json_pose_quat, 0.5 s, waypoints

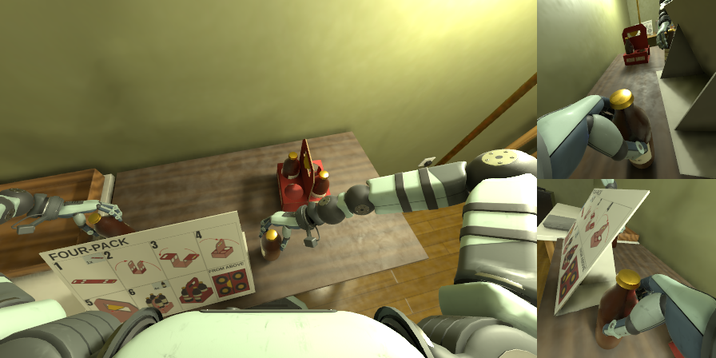R 313 -11 112, -45 31 -84, 57 82 0, 55, tips 13 6 106, 18 75 107, 3 72 105, -11 73 102. L 355 486 111, -39 -38 -84, -70 71 1, 55, tips 12 -10 104, 18 -77 106, 3 -77 105, -11 -72 102. Base. Head 0 57. Camera 124 3 735, 54 0 -84, 0 -100 0
{"right": {"position": [0.313, -0.011, 0.112], "rotation": [0.271, -0.289, -0.914, -0.085], "gripper": 0.055, "thumb": [0.013, 0.006, 0.106], "index": [0.018, 0.075, 0.107], "middle": [0.003, 0.072, 0.105], "ring": [-0.011, 0.073, 0.102]}, "left": {"position": [0.355, 0.486, 0.111], "rotation": [0.265, 0.366, -0.886, 0.105], "gripper": 0.055, "thumb": [0.012, -0.010, 0.104], "index": [0.018, -0.077, 0.106], "middle": [0.003, -0.077, 0.105], "ring": [-0.011, -0.072, 0.102]}, "base": [0.000, 0.000, 0.000], "head": [-0.001, 0.999]}

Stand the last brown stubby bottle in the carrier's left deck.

{"right": {"position": [0.325, -0.055, 0.188], "rotation": [0.267, -0.325, -0.902, -0.099], "gripper": 0.040, "thumb": [0.013, 0.023, 0.106], "index": [0.018, 0.071, 0.108], "middle": [0.004, 0.063, 0.104]}, "left": {"position": [0.377, 0.441, 0.162], "rotation": [0.259, 0.410, -0.866, 0.120], "gripper": 0.040, "thumb": [0.015, -0.034, 0.099], "index": [0.017, -0.064, 0.106], "middle": [0.003, -0.067, 0.104], "ring": [-0.011, -0.071, 0.102]}}
